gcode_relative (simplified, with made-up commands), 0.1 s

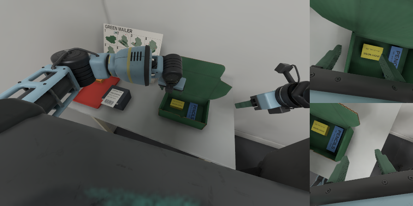R 492 -260 202, 38 21 -90, 50 -87 1, 60. L 549 44 127, 37 -3 -93, -8 -100 0, 87. Base. Head 16 55. Camera 151 19 563, 55 16 -82, 28 -96 0

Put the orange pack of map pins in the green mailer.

T2 G91 G1 X0.9 Y27.8 Z0.1
